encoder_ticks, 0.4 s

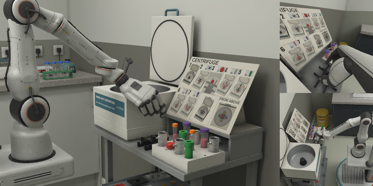R joints -4 -8 136 -78 39 134, 581 -66 145, 52 13 -85, 24 -97 -1, 33, tips 21 29 177, 21 104 178, 9 62 105, -14 57 94, -30 56 85. Torso joints 402. Base. Camera -340 -1316 531, 55 81 -19, 83 -56 0
2002,1960,3593,1163,2493,3572,33,21,29,177,21,104,178,9,62,105,-14,57,94,-30,56,85,402,0,0,2048

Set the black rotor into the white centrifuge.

2002,1957,3590,1170,2496,3561,33,21,28,177,21,104,178,9,62,105,-14,57,94,-30,56,84,374,0,0,2048
